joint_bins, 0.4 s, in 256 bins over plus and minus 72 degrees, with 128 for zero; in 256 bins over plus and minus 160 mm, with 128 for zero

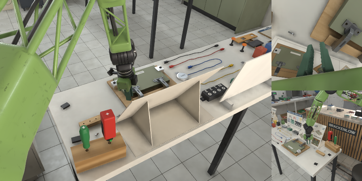R joints 6 63 95 -22 23 -68, 911 -132 59, 1 -15 -99, 99 -14 3, 18. Torso joints 867. Base. Camera 154 -231 776, 75 7 -66, 13 -99 3

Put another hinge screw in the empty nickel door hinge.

128 129 134 143 124 66 44 128 128 128 128
